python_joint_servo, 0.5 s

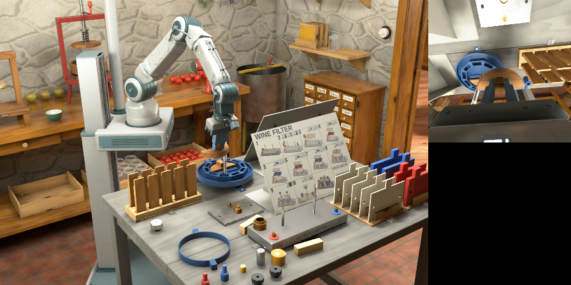R joints 32 41 -24 90 18 69 -6, 403 -375 194, -15 22 -97, -83 -56 0, 20. Torso joints 602. Base. Camera 452 -2073 882, -4 93 -37, 100 3 -2
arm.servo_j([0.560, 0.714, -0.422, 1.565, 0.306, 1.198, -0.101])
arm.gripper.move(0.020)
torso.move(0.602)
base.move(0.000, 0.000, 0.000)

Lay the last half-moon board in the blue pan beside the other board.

arm.servo_j([0.451, 0.716, -0.385, 1.667, 0.340, 1.091, -0.008])
arm.gripper.move(0.000)
base.move(0.000, 0.000, -0.001)
